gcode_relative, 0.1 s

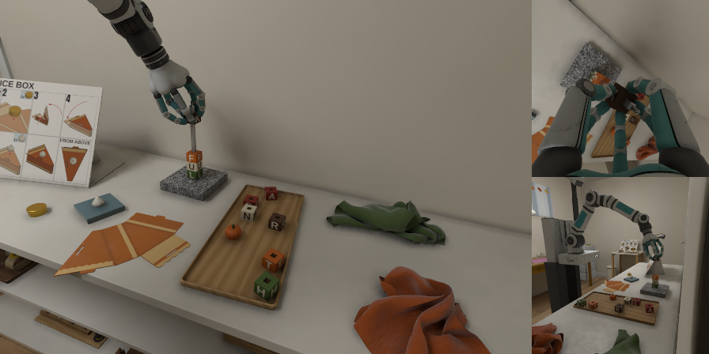R 720 -84 228, 37 -31 -88, -40 -90 15, 33, tips 0 -25 146, 28 -9 148, 15 21 147, -14 19 146, -24 -8 146. Base. Camera 34 -447 431, 87 17 -45, 23 -97 7

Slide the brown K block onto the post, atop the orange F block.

G91 G1 X-0.2 Y0.2 Z-2.0 A0.4 B0.7 C0.0 S18.5
